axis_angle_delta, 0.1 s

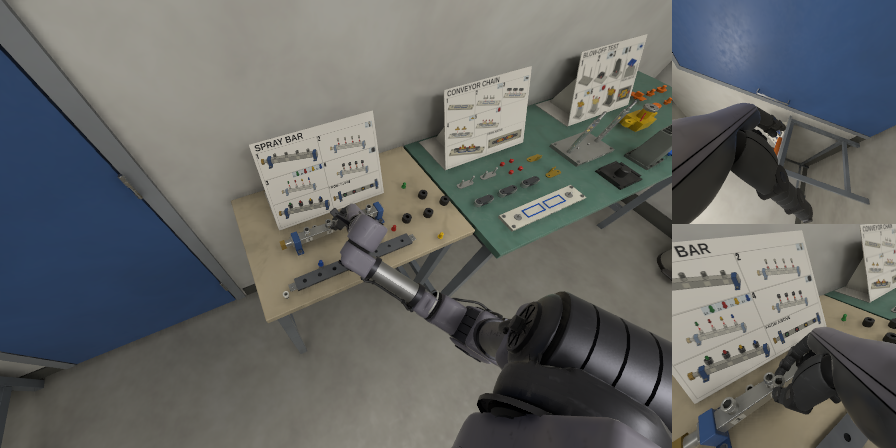R 489 -429 961, 57 21 -80, 19 -97 -12, 3, tips 14 34 124, 22 60 125, 5 44 64, -12 41 57, -27 38 53. L 503 376 930, 42 55 -72, -89 9 -45, 96, tips 15 12 123, 26 -105 124, 5 -106 125, -16 -106 122, -40 -102 103. Base. Head -53 56. Camera 203 -56 1655, 34 -44 -83, -80 -60 0

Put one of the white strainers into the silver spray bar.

right position: 2.8 2.7 0.2; rotation: -0.03 0.06 1.00 1.2; gripper: 0.0; thumb: 0.3 1.1 -0.3; index: -0.1 -1.1 -0.4; middle: 0.0 0.1 -0.1; ring: 0.0 0.0 -0.1; little: 0.0 0.0 -0.1
left position: 0.0 0.0 0.0; rotation: -0.88 0.33 -0.34 0.2
